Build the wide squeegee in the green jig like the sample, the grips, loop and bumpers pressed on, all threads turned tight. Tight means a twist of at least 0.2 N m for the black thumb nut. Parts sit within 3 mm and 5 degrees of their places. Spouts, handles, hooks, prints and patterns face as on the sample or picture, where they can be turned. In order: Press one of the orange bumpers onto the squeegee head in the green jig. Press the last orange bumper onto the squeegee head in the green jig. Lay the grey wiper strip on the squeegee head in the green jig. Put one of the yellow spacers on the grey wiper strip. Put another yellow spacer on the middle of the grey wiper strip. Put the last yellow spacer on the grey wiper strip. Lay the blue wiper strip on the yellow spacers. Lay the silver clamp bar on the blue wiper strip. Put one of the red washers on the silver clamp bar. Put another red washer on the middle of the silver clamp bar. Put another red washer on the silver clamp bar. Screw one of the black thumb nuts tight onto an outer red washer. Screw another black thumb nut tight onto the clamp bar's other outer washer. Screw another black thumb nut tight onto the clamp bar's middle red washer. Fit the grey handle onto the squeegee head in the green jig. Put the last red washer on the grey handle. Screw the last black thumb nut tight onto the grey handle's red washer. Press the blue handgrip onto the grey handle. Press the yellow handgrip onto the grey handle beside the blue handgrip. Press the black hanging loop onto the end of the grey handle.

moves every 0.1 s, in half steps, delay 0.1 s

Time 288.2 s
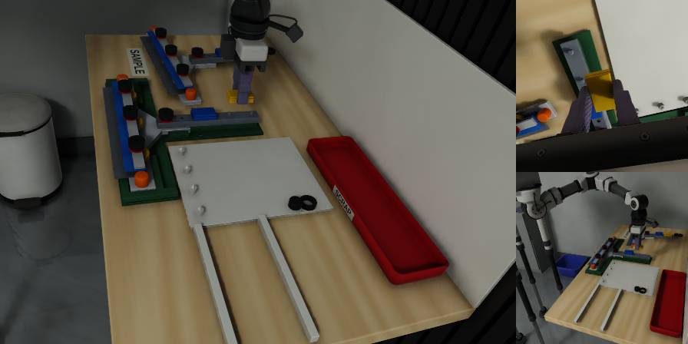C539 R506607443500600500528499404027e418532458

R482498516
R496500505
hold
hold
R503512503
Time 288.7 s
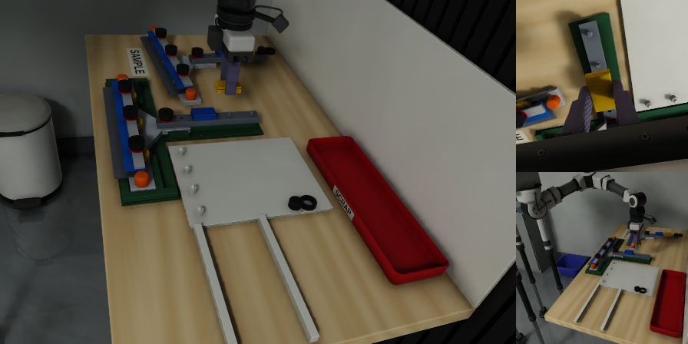C539 R501607447500600500532500405027e413531459

R508526506
R512538508
R513544506498500499500
R506538505
R501530503
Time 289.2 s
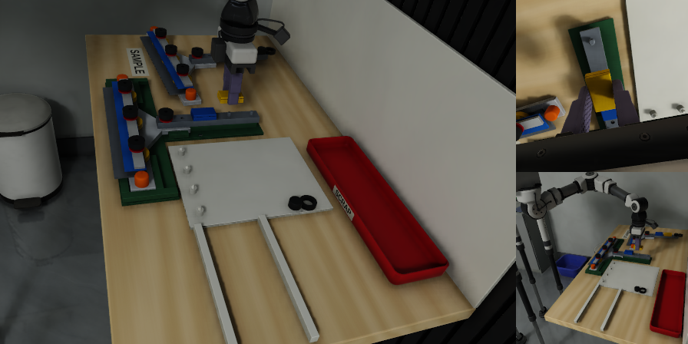C539 R503614449500600500532500405027e416535459

R500524500
R501524498
R500522500
R500518500
hold
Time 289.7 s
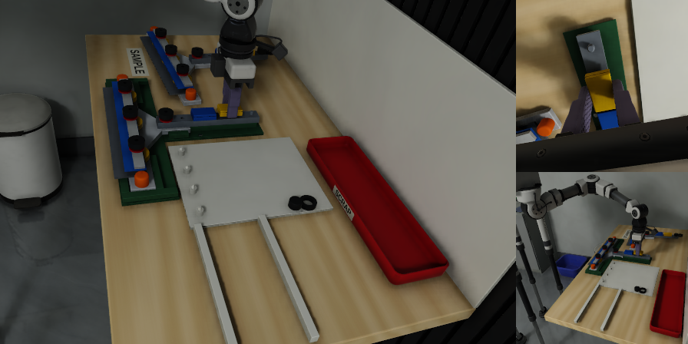C539 R504621449500600500532500405027e417539459

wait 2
R500504500
R500508500
R500514500
R500518500
R500522500
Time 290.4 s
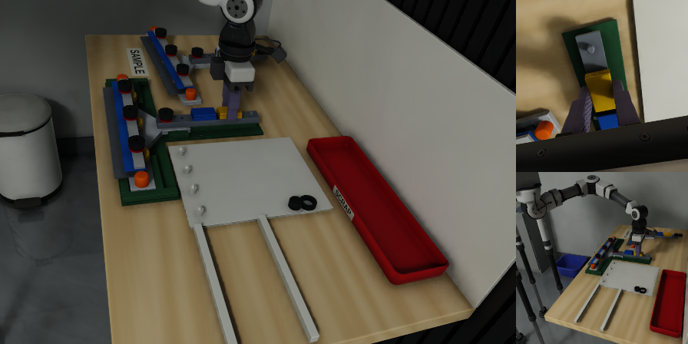C539 R504623449500600500532500405027e417540460

R500528500
R500532500
R500536500
R500540500
R500546500
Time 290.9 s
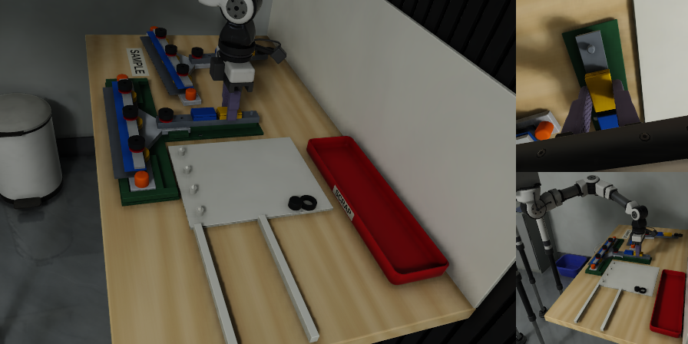C539 R504623449500600500532500405027e417540459

R504506502
R502506501
hold
hold
hold
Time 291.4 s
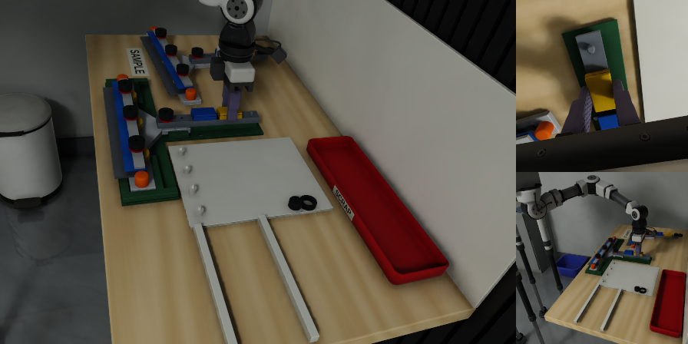C539 R504623449500600500532500405027e417540459

hold
R500502500
R500500500
R500498500
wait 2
R500498500500500500511
hold
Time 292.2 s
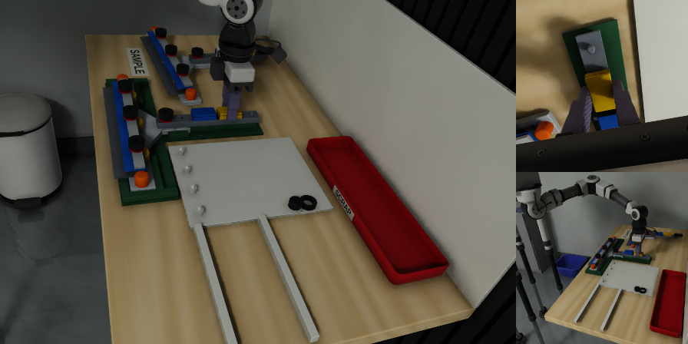C539 R504623449500600500532500405027e417539460

hold
hold
hold
hold
R500480500
R502458495
